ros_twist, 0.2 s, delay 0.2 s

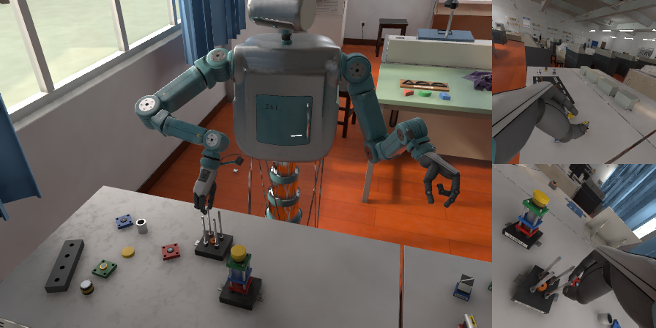R 451 -219 953, 1 0 -100, 94 -35 0, 5, tips 15 33 124, 15 61 125, 6 44 74. L 514 447 1098, 76 -20 -62, -26 -97 0, 11, tips 15 -28 124, 15 -66 125, 6 -44 74. Base. Camera 1396 92 1770, -82 -15 -55, -16 99 -4

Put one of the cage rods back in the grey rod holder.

right_twist: {linear: {x: 0.000, y: 0.000, z: 0.000}, angular: {x: 0.00, y: 0.00, z: 0.00}}
right_gripper: {position: 0.005}
right_thumb: {thumb_x: 0.000, thumb_y: 0.000, thumb_z: 0.000}
right_index: {index_x: 0.000, index_y: 0.000, index_z: 0.000}
right_middle: {middle_x: 0.000, middle_y: 0.000, middle_z: 0.000}
left_twist: {linear: {x: 0.000, y: 0.000, z: 0.000}, angular: {x: 0.00, y: 0.00, z: 0.00}}
left_gripper: {position: 0.012}
left_thumb: {thumb_x: 0.000, thumb_y: 0.000, thumb_z: 0.000}
left_index: {index_x: 0.000, index_y: 0.000, index_z: 0.000}
left_middle: {middle_x: 0.000, middle_y: 0.000, middle_z: 0.000}
cmd_vel: {linear: {x: 0.000, y: 0.000}, angular: {z: 0.00}}
